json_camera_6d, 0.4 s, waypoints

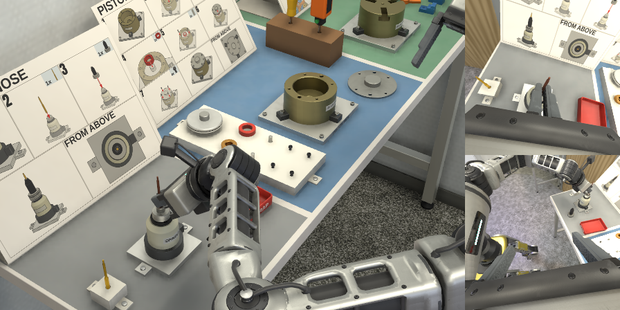R 350 -129 1121, -52 86 3, -75 -47 47, 110. L -122 75 1214, -61 25 76, 57 -53 63, 5. Camera 1815, -1 -77 -64
{"right": {"position": [0.350, -0.129, 1.121], "rotation": [-0.419, -0.226, -0.880, -0.747, -0.465, 0.475], "gripper": 0.110}, "left": {"position": [-0.122, 0.075, 1.214], "rotation": [-0.559, -0.809, -0.182, 0.566, -0.533, 0.630], "gripper": 0.005}}

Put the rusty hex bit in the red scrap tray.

{"right": {"position": [0.350, -0.129, 1.121], "rotation": [-0.419, -0.226, -0.880, -0.747, -0.465, 0.475], "gripper": 0.110}, "left": {"position": [-0.119, 0.034, 1.187], "rotation": [-0.502, -0.858, -0.111, 0.622, -0.447, 0.642], "gripper": 0.000}}
